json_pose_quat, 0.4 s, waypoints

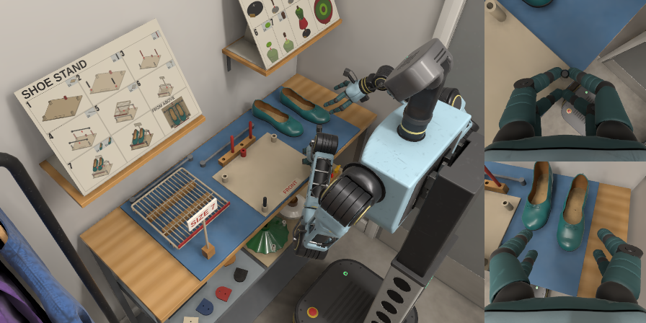R 452 -321 143, 68 18 -71, 26 -97 0, 93, tips 19 -55 131, 19 54 131, -19 54 131, -19 -54 131. L 359 -81 74, 35 -36 -87, -74 -67 -2, 6, tips 18 11 131, 19 -12 131, -19 -11 129, -19 2 128. Base. Camera -184 836 1253, 46 -47 -75, -73 -68 -2
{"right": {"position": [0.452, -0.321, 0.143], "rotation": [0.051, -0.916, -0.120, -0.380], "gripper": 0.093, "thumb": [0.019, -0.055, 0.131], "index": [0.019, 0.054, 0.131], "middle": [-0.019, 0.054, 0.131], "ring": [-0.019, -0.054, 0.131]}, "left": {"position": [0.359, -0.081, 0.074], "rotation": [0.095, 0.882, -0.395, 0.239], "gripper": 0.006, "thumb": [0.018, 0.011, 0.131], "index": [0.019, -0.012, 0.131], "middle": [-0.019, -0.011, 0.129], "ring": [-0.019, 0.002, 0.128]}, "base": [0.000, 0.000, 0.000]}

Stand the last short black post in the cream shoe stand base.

{"right": {"rotation": [0.050, -0.916, -0.120, -0.380], "thumb": [0.019, -0.055, 0.132], "index": [0.019, 0.055, 0.131], "middle": [-0.019, 0.055, 0.131], "ring": [-0.019, -0.055, 0.131]}, "left": {"rotation": [0.094, 0.883, -0.395, 0.237], "gripper": 0.017, "thumb": [0.019, 0.018, 0.131], "index": [0.019, -0.018, 0.131], "middle": [-0.019, -0.018, 0.129], "ring": [-0.019, 0.011, 0.129]}}
